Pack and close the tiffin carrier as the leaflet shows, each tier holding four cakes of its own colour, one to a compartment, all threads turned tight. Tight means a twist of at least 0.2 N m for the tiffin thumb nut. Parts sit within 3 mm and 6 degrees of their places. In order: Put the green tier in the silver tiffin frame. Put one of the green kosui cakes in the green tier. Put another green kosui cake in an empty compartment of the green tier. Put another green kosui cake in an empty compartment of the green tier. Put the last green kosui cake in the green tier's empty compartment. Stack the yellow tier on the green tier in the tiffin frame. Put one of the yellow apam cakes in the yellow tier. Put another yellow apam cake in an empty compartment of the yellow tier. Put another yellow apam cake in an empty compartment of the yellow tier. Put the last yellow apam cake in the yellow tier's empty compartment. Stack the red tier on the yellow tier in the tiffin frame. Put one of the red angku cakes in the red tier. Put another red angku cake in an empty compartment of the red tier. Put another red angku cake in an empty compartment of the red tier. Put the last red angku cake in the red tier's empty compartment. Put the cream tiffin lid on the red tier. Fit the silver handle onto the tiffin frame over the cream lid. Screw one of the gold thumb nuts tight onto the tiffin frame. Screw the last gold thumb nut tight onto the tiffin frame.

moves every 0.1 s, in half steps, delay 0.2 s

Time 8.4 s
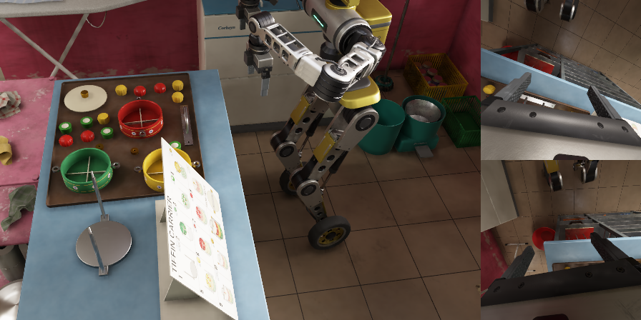C546 R514750640500600500532500405110e502707710 L521749572500600500533500406110e567705517

hold
R500494500 L500494500
R500480500e500482500 L500480500e500482500
R500464500e500464500 L500464500e500464500
R500452500e500454500 L500452500e500454500
R500450500e500454500 L500450500e500454500
R500452500e500454500 L500452500e500454500
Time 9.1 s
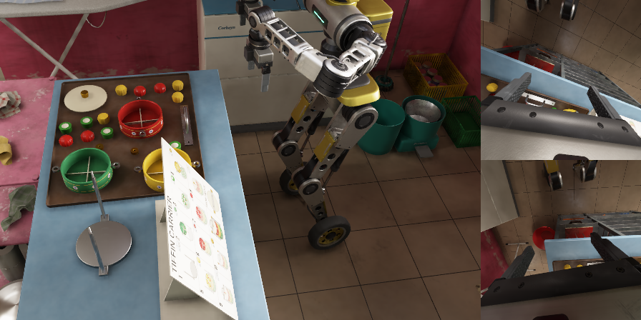C546 R514745640500600500532500405110e502703710 L521744572500600500533500406110e567701517

R500464500e500458500 L500462500e500458500
R500480500e500472500 L500480500e499472498
L500496500
hold
hold
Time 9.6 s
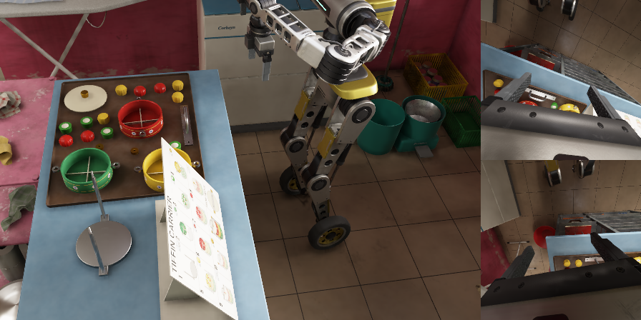C546 R514735640500600500532500405110e502692710 L521734572500600500533500406110e567690517

hold
hold
R500500500 B500500503
B500500510
B500500520
B500500530
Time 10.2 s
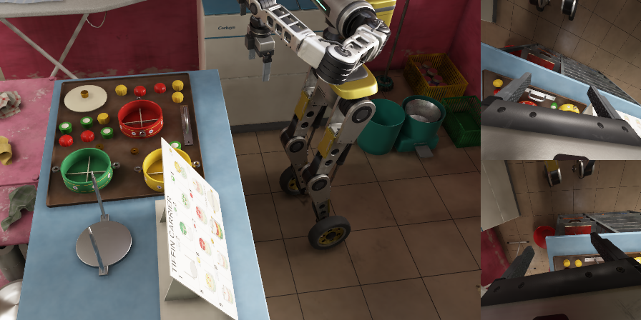C546 R514735640500600500533500406110e501692710 L521735571500600500533500406110e568690517

R501500497 B500500540
L502500499 B500500548
B500500555
L501500497 B500500562
B500500569
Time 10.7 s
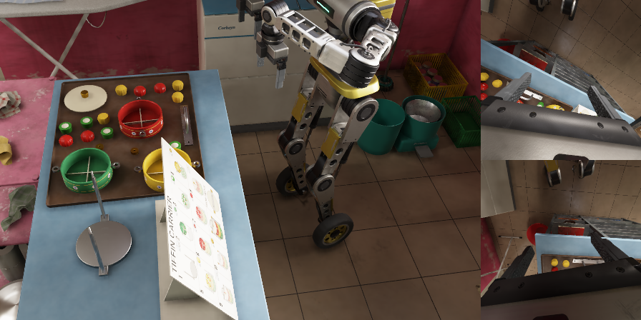C546 R514735628500600500546500411110e493692697 L531735561500600500546500411110e582690514

B500500574
B500500578
B500500580
B500500582
B500500583
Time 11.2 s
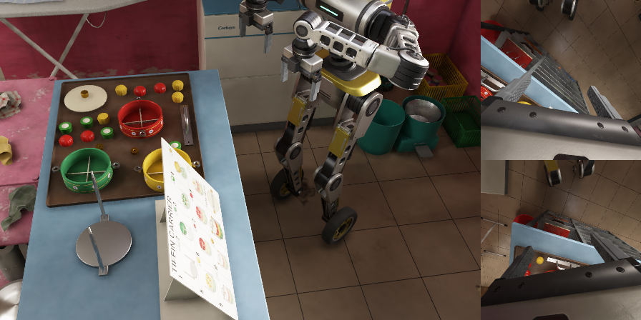C546 R519735605500600500568500426110e481692668 L553735546500600500568500427110e614690514

B500500582
B500500580
R500500500 B500500577
B500500573
B500500568
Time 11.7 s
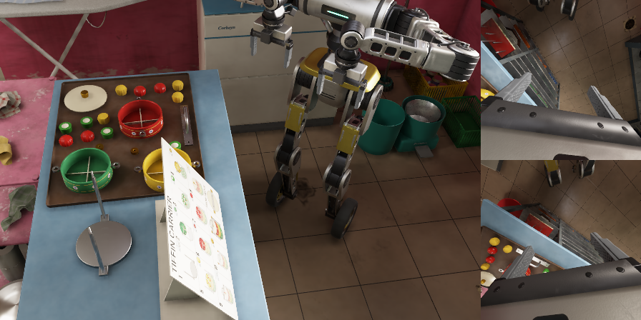C546 R532735583500600500586500450110e476692631 L582735536500600500587500450110e649690524

B500500562
B500500554
B500500546
B500500538
L498500501 B500500529
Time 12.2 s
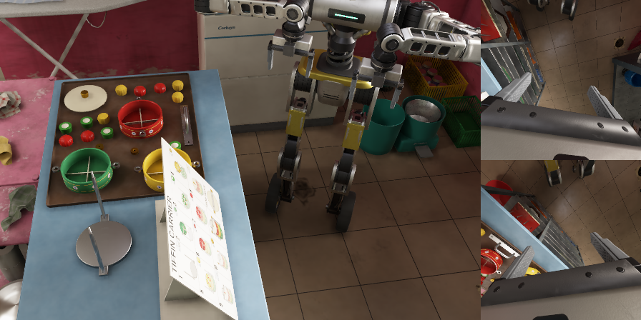C546 R546735569500600500596500471110e481692601 L605735534500600500596500471110e675690539

B500500519
R498500501 B500500509
L498500501 B504500502
R498500501 B515500499
B529500499
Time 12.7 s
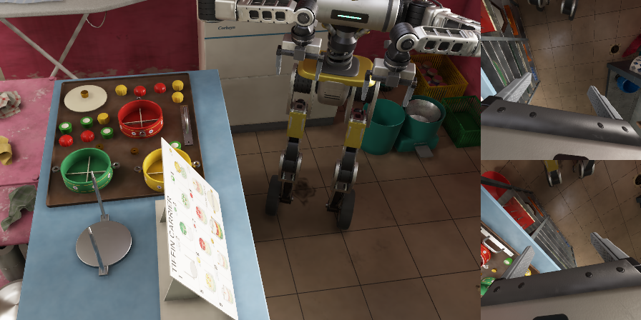C546 R551735565500600500598500478110e485692590 L613735535500600500598500479110e684690546

B542500499
B552500499
B559500498
L499500498 B563500498
B563500498
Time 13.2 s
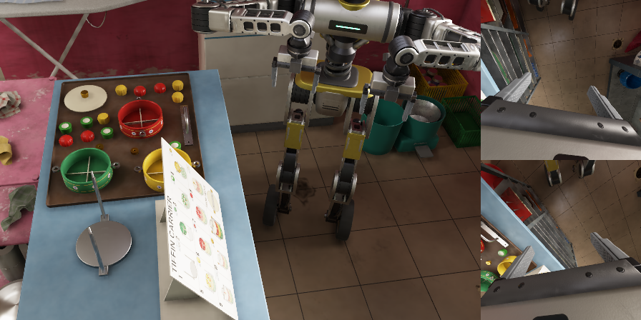C546 R546735546500600500598500478110e481692575 L608735516500600500598500478110e680690530

B560500498
B554500498
B546500499
B535500499
B521500499
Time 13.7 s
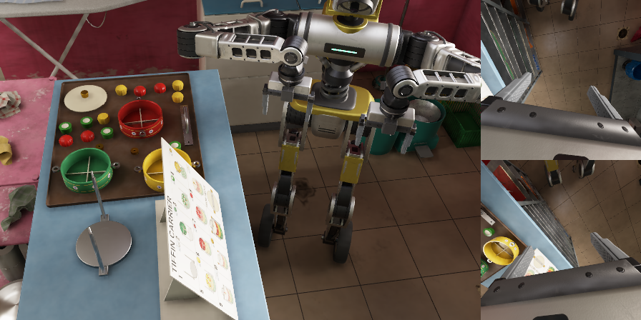C546 R539736515500600500597500477110e473692544 L600735485500600500597500478110e672690498

hold
B501500500
hold
B503500500
B505500500
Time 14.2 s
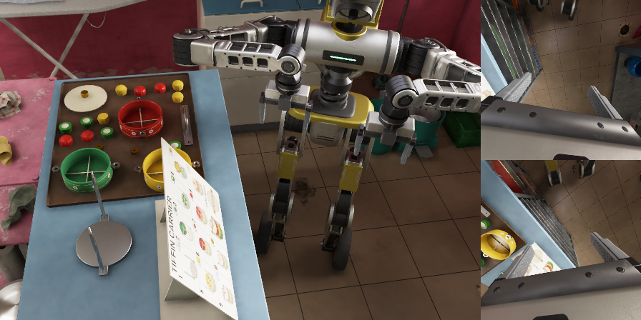C546 R537735508500600500597500477110e471692535 L599734478500600500597500477110e669690488

B506500500
B506500500
B507500500
B508500500
B508500500
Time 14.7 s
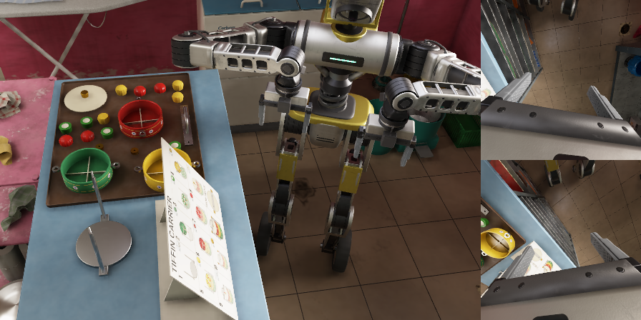C546 R536735506500600500597500477110e471692533 L598735475500600500597500477110e669690486

B509500500
B509500500
B510500499
B510500499
B511500500
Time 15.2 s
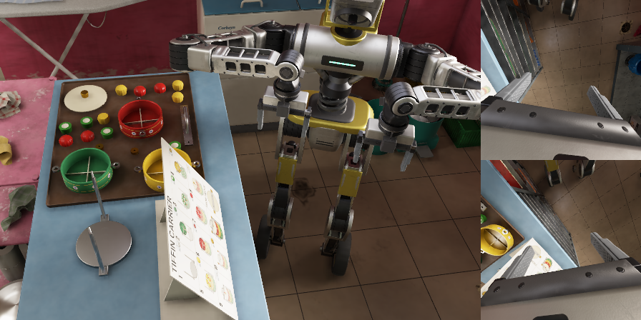C546 R535735501500600500597500477110e470692528 L597735471500600500597500477110e668690481

B511500500
B511500500
B511500499
B511500499
B510500500
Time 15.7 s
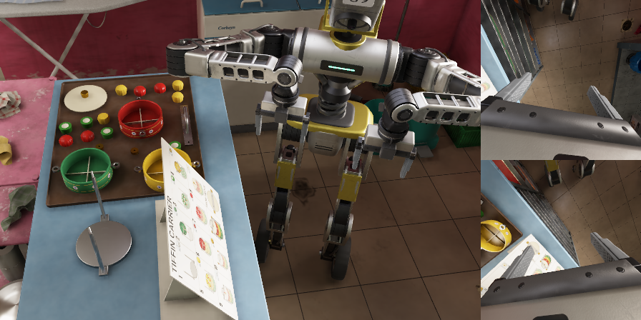C546 R534735496500600500597500477110e468692523 L595735465500600500597500477110e666690476

B510500500
B510500500
B510500500
B509500500
B508500499
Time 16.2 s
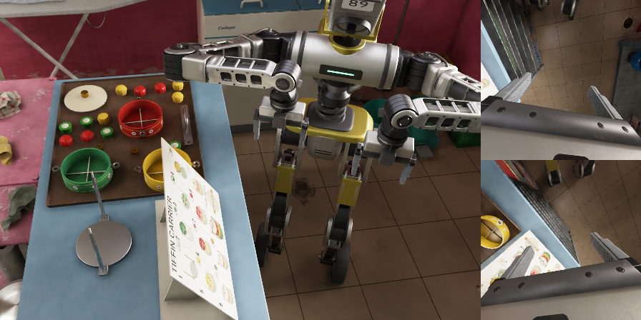C546 R533735490500600500597500477110e467692518 L594735460500600500597500477110e665690470

B507500499
B506500500
B505500500
B504500500
B504500500
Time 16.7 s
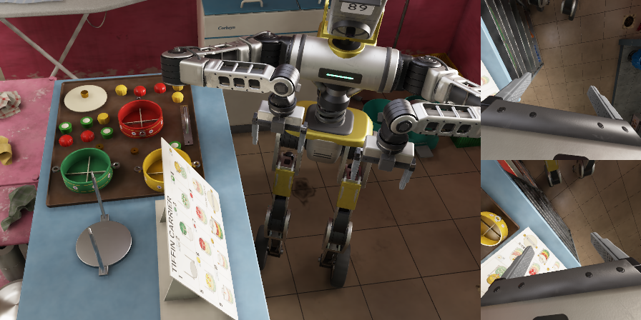C546 R532735487500600500597500477110e466692514 L593735456500600500597500477110e664690466

hold
hold
hold
B501500500
hold
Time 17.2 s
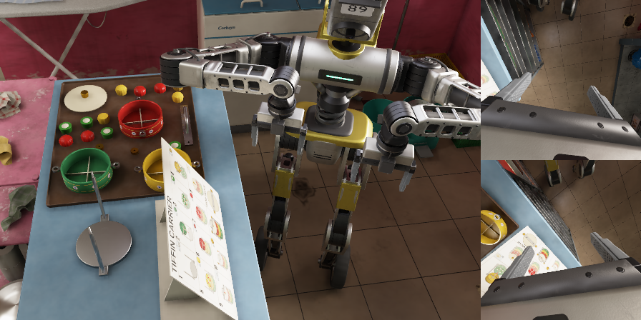C546 R531735485500600500597500477110e465692512 L593735455500600500597500477110e663690464

hold
B502500500
hold
B502500500
B502500500
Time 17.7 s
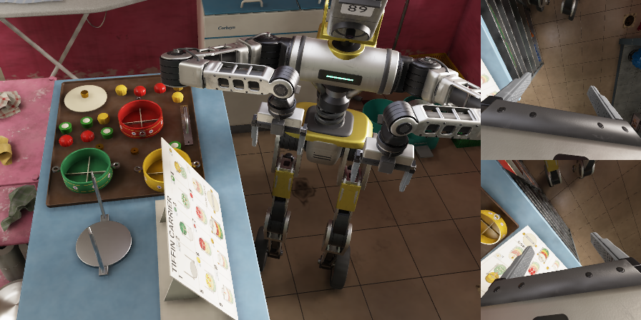C546 R531735485500600500597500477110e465692512 L593735454500600500597500477110e663690464

B503500500
B504500500
B504500500
B504500500
B504500499
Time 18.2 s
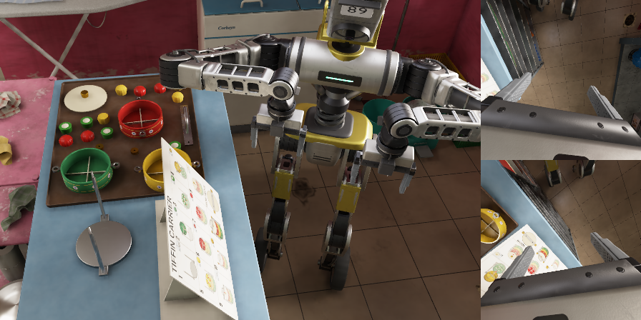C546 R531735483500600500597500477110e465692510 L592735452500600500597500477110e663690462

B504500499
B504500500
B504500500
B505500500
B505500500
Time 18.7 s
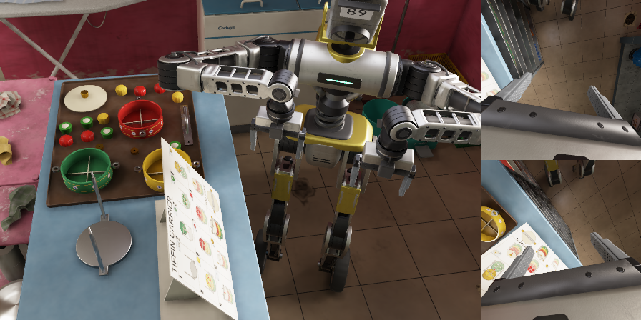C546 R530735481500600500597500477110e464692508 L592735450500600500597500477110e662690460

B506500500
B505500500
B505500500
B505500500
B506500500
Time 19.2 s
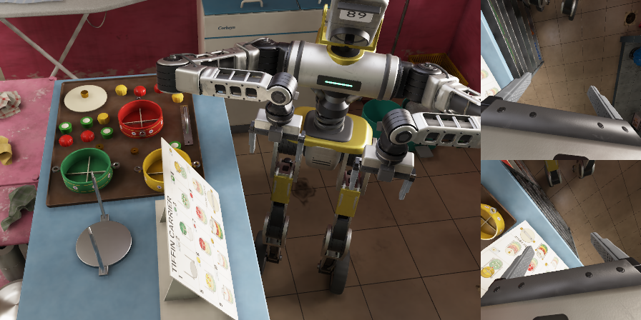C546 R530735478500600500597500477110e464692506 L591735448500600500597500477110e662690458

B506500500
B506500499
B506500499
B505500500
B505500500
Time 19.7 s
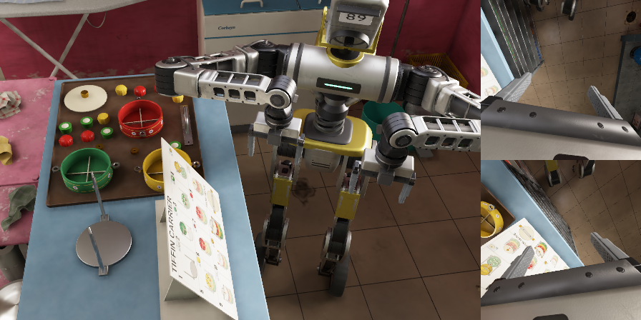C546 R529735476500600500597500476110e463692503 L590735445500600500597500477110e661690455

B505500500
B505500500
B505500500
B505500500
B505500500
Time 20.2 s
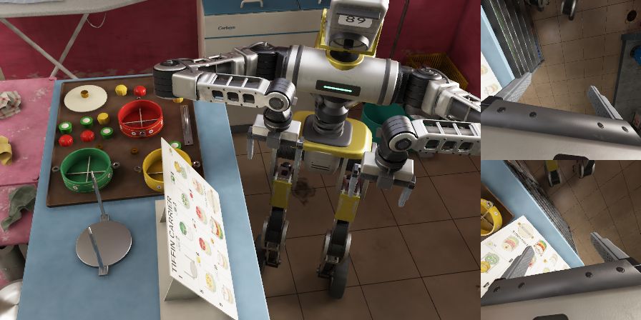C546 R528735473500600500597500476110e462692500 L589735442500600500597500477110e660690452

B505500500
B504500500
B504500500
B504500500
hold
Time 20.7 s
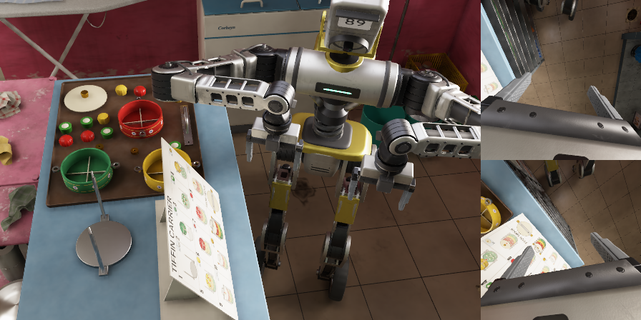C546 R528735471500600500597500476110e462692498 L589735440500600500597500477110e660690449

B503500500
hold
B503500499
hold
B502500500
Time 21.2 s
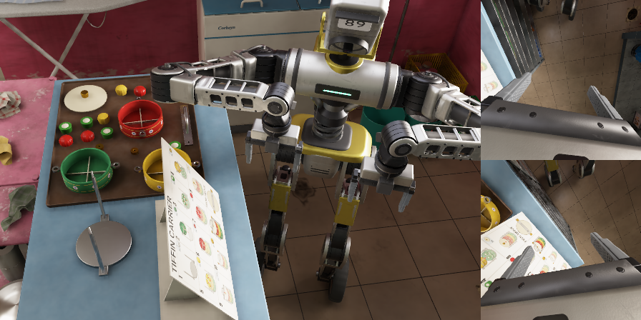C546 R527735469500600500597500476110e461692496 L588735438500600500597500477110e659690448

hold
hold
hold
B501500500
B503500500
B506500500
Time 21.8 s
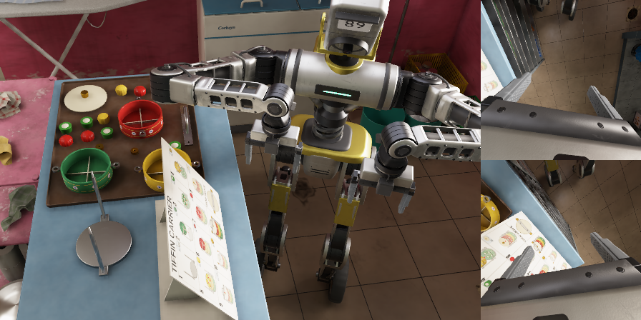C546 R527735469500600500597500476110e461692496 L588735438500600500597500477110e659690447

B507500500
B507500500
hold
hold
hold
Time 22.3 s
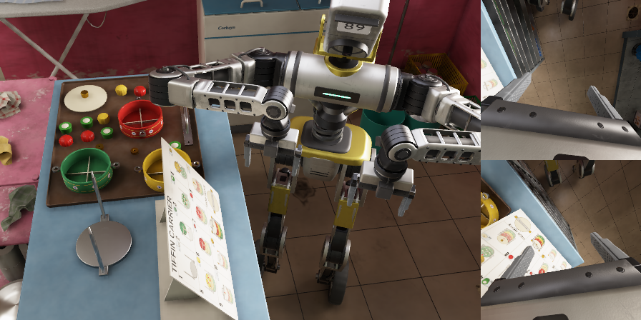C546 R526735466500600500597500476110e461692493 L588735435500600500597500477110e658690444

hold
hold
hold
hold
hold
hold
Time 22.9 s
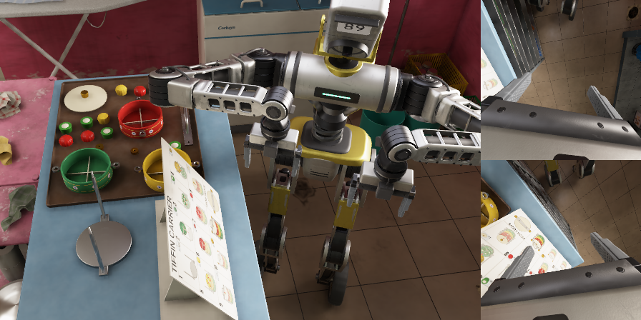C546 R526735466500600500597500476110e461692493 L588735435500600500597500477110e658690444

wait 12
B500500507
B500500523
R502500499 B500500538
B500500543
L503500501 B500500535
L500500500 B500500517
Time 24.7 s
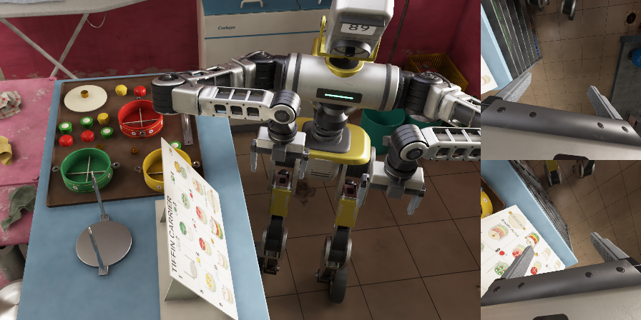C546 R532735462500600500599500484110e463692486 L595735436500600500599500484110e664690449

hold
hold
R498500501 L498500501
hold
hold
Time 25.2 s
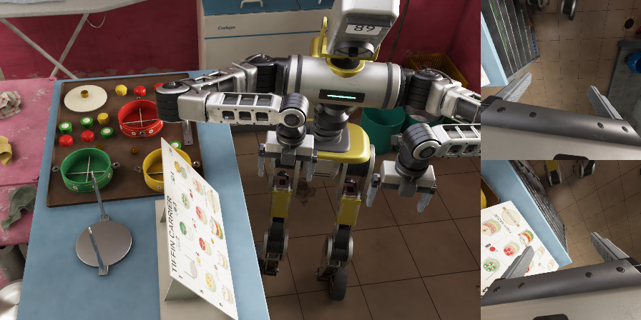C546 R535735460500600500599500488110e467692479 L600735437500600500599500489110e669690455

hold
R486502509502506499460
R471504520503512497460
R450506536505520496460
R432508547505526496477
R419510557507530495500
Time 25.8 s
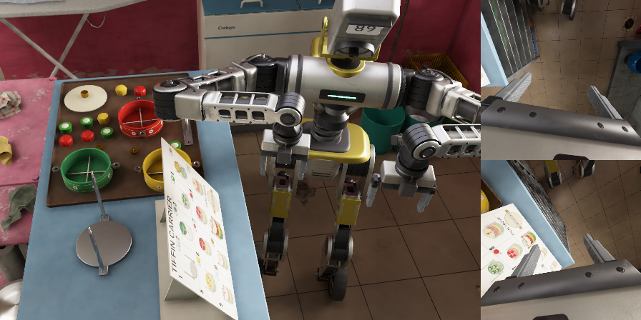C546 R532736462501600501599499484071e464693482 L600735437500600500599500489110e669690455

R414510561509534495500
R413512563511536494500
R413512563511534496500
R411512564512534498500
R412512561512534498500
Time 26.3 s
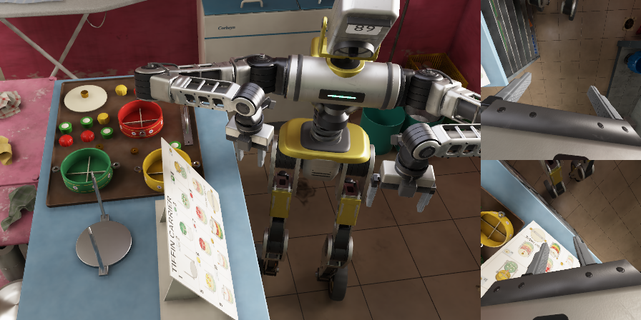C546 R511738477507600506590496457048e448701510 L600735437500600500599500489110e669690455

R412512561510534498500
R412512561508534499500e524530630
R412514561505536502500e534524622
R411514559500536504500e546510621
R409514560498536507500e556484620
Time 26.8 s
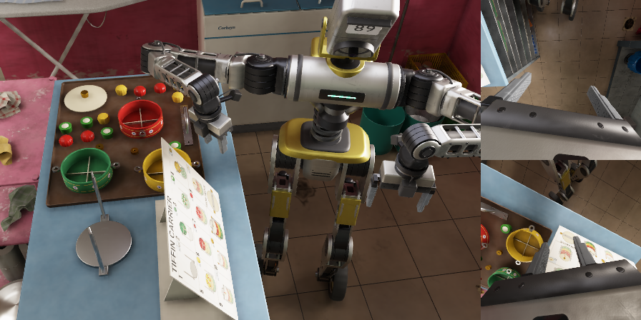C546 R488742494513598512572498431048e448709547 L600735437500600500599500489110e669690455

R409516560498536507500e566460605
R408518556498536507500e565446587
R406518551497536508500e559452565
R405520543496536506500e542472544
R405524536497538503500e520498520
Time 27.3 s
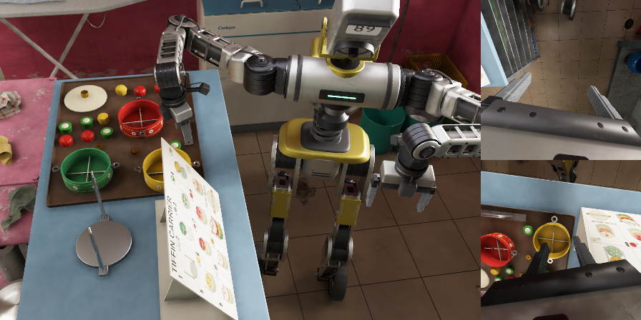C546 R465746509513599507545500411048e463704577 L600735437500600500599500489110e669690455

R409528524500538504500
R414530516502538506500
R417530506502536506500
R416530500502536506500
R416534493502538506500
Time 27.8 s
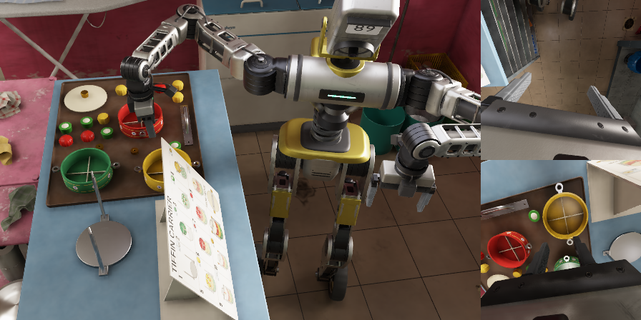C546 R441752518510599501512500401048e468700582 L600735437500600500599500489110e669690455

R416536487502538506500e466510462
R414536483502538506500e464514456
R414536481500536506500e461512448
R414536481500536506500e466512449
R416538481500538506500e462514440
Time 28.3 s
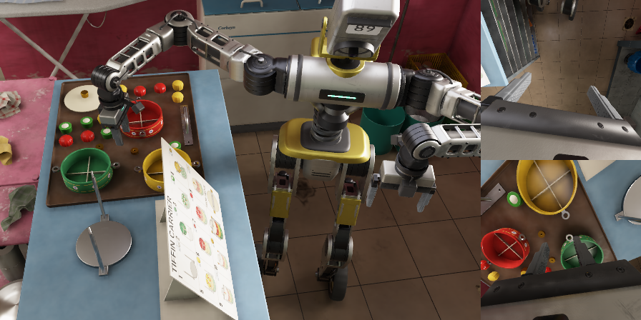C546 R418761517506600501478502402048e460701573 L600735437500600500599500489110e669690455

R417538480500538506500e466516438
R422540481500536506500
R433548483500530504500
R450556487499522503500
R470552490499512503500
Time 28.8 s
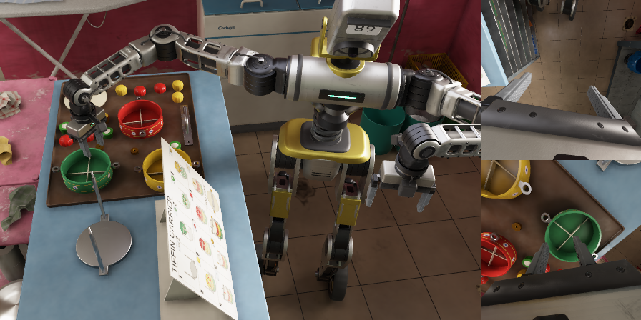C546 R396771514502600500447501415048e451705558 L600735437500600500599500489110e669690455

R486540492
R496522495
hold
hold
hold
